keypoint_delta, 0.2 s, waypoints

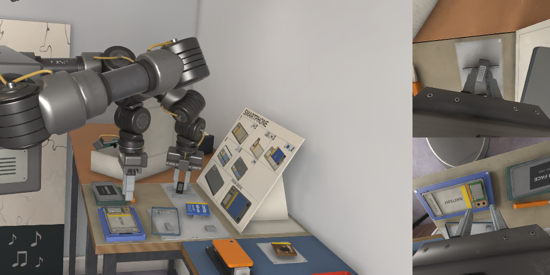R -168 500 1354, 0 100 0, -29 0 96, 39. L -32 545 1590, -7 98 21, 100 7 -2, 21. Camera 1366, 2 23 97, 100 -9 0

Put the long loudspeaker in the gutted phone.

R530499492487499497515500502 L500487500495500501504501500
